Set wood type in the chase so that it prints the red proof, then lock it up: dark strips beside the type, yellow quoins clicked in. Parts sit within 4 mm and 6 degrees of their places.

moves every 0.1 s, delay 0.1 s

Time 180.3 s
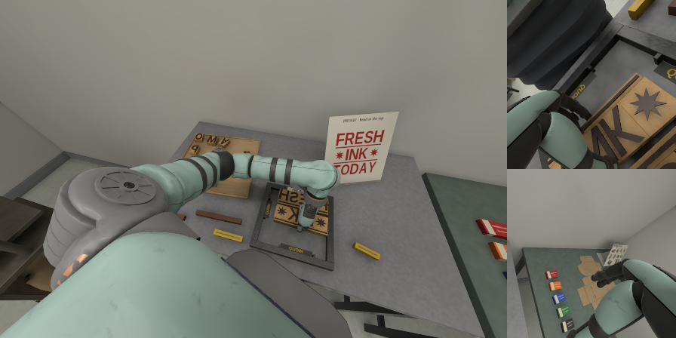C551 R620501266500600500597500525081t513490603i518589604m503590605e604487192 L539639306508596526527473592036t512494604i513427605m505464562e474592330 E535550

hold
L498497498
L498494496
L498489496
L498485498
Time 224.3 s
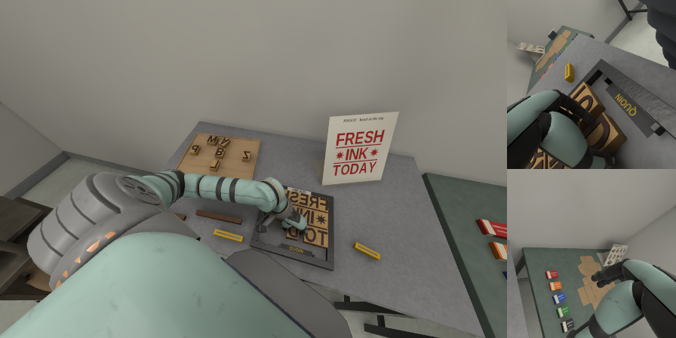C551 R620501266500600500597500525081t513490603i518589604m503590605e604487192 L531640297500600500403500526027t513488605i513434606m506463557e439603320 E535550

L498496500497500488500m500501504
L497496500497500487500
L497496500496500487500
L498496500496500487500
L501497500498500490500
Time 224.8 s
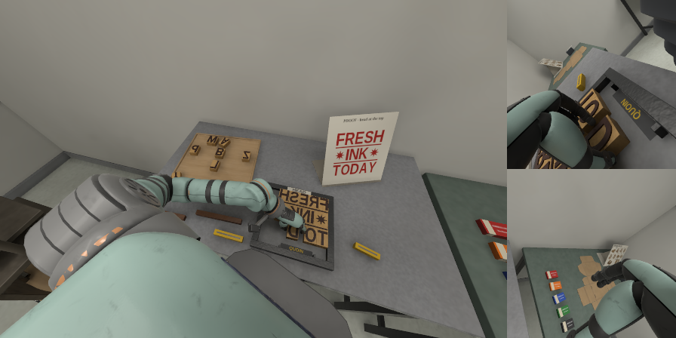C551 R620501266500600500597500525081t513490603i518589604m503590605e604487192 L532639297520598494406521525027t513488605i513434606m506464562e429603316 E535550

L507498498499500495500
L510499496
L510499496
L507499497
hold
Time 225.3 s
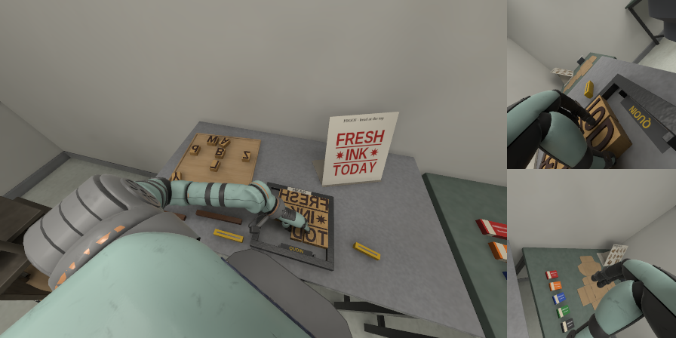C551 R620501266500600500597500525081t513490603i518589604m503590605e604487192 L535638297529595492408530525027t513488605i513434606m506464562e429605314 E535550

L499497499
L496495500
L496492500e496499499
L497487500
L499487500
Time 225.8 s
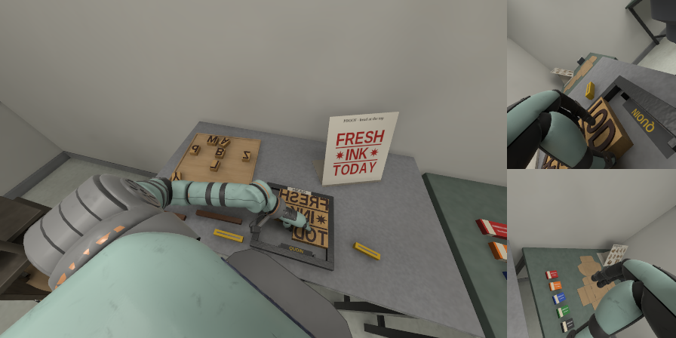C551 R620501266500600500597500525081t513490603i518589604m503590605e604487192 L535637296529595492408530525027t513488605i513434606m506464562e429605314 E535550

L499493499
hold
hold
L498496501500499500500t500502500i500497500
L496492505500498500500t500507500i500493500
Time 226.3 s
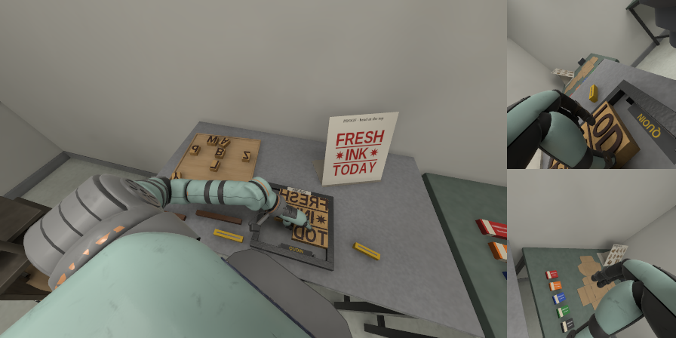C551 R620501266500600500597500525081t513490603i518589604m503590605e604487192 L535634297529595492408530525027t513488605i513434606m506464562e429604315 E535550

L490490514501495501500
L483490524501492502500
L476492534500489502500
L471494541500486503500
L470495544501485504500e473479500
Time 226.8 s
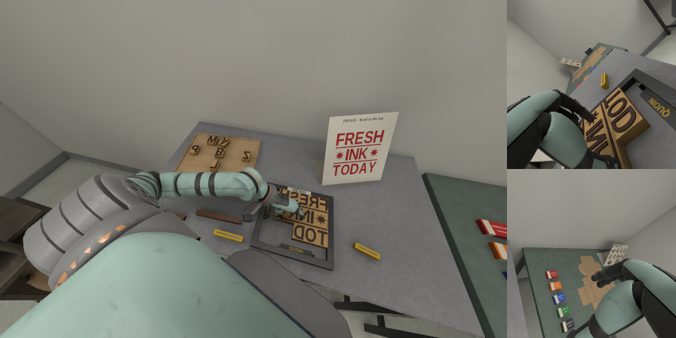C551 R620501266500600500597500525081t513490603i518589604m503590605e604487192 L530630305527596495405528516036t513494605i513427606m506464562e421598317 E535550

L470495545501485504500e475479499
L470495545500485504500e477478499
L470495544500485504500
L470495544500485504500
L470495544500485503500
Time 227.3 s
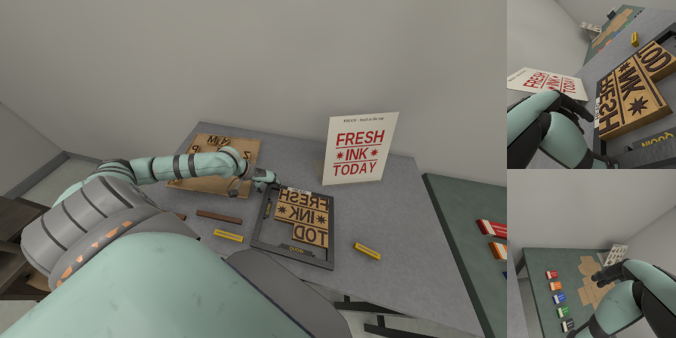C551 R620501266500600500597500525081t513490603i518589604m503590605e604487192 L512627332520598502403520486037t513495605i513427606m506464562e408586317 E535550

L470496545500485504500
L470497545500485504500
L470500544499485504500
L470502544499485503500e497492501
L471503544499485503500e499496501
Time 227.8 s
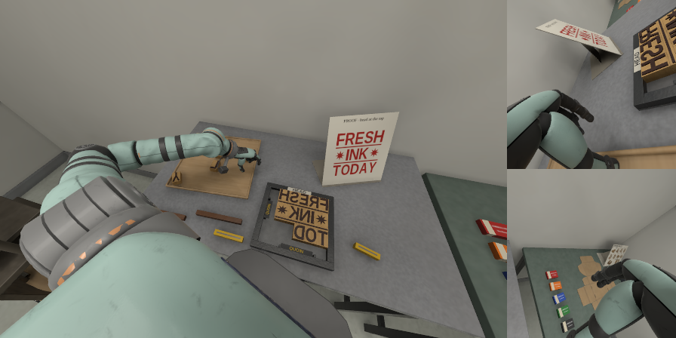C551 R620501266500600500597500525081t513490603i518589604m503590605e604487192 L495627358512599505410513459037t513495605i513427606m506464562e402574318 E535550

L470504544499485504500e502497504
L470503544499485504500
L471503544499485503500
L471504545498485503500
L471504544498485503500
